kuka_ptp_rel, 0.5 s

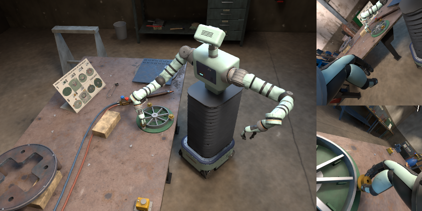R joints 50 22 -12 66 86 -94 -22, 600 -146 68, 0 0 -100, 41 91 0, 19, tips 12 24 104, 19 55 105, 5 57 105. L joints -33 74 51 102 145 -99 -26, 299 519 242, 0 0 -100, -64 77 0, 19, tips 13 -24 104, 18 -56 106, 3 -55 105. Torso joints 230. Base. Camera 1231 957 1361, -43 -61 -67, -78 63 -7

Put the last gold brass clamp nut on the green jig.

R: PTP_REL {A1 -0.21, A2 -0.33, A3 0.01, A4 -1.14, A5 -0.54, A6 1.05, A7 -1.43}
R: GRIP(19.5)
R: SET_thumb({thumb_x -2.5, thumb_y -29.2, thumb_z 12.0})
R: SET_index({index_x 1.2, index_y 13.3, index_z 3.9})
R: SET_middle({middle_x 0.8, middle_y 17.2, middle_z 6.7})
L: PTP_REL {A1 0.09, A2 0.10, A3 -0.13, A4 -0.06, A5 -0.03, A6 0.06, A7 0.00}
L: GRIP(19.1)
